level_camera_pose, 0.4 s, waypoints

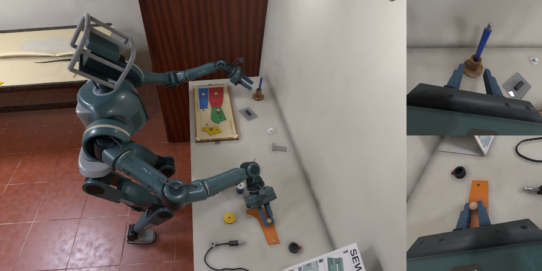R 204 959 461, 31 68 -66, -90 0 -43, 16. L 229 902 1259, 80 56 -21, -26 0 -97, 44. Base. Camera 979, -3 72 69, 100 5 0
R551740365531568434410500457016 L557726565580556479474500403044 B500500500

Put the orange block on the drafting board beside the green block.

R551735366531568434410500457000
